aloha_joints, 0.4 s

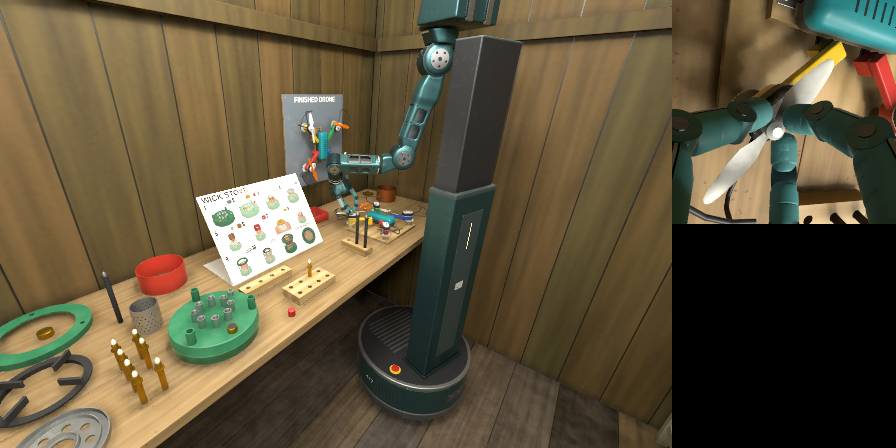R joints -58 8 83 -34 -95 -134, 277 189 876, -24 -43 -87, -97 4 25, 12, tips 0 -18 152, 7 4 151, -15 9 153. Torso joints 822. Base. Camera -723 941 1352, 76 -51 -40, -55 -83 1
[-1.008, 0.141, 1.452, -0.597, -1.659, -2.340, 0.08, 0.000, -0.018, 0.152, 0.007, 0.004, 0.151, -0.015, 0.009, 0.153, 0.822, 0.000, 0.000, 0.000]

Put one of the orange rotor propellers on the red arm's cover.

[-1.008, 0.141, 1.451, -0.598, -1.658, -2.339, 0.17, 0.000, -0.020, 0.152, 0.017, 0.010, 0.152, -0.019, 0.011, 0.152, 0.822, 0.000, 0.000, 0.000]
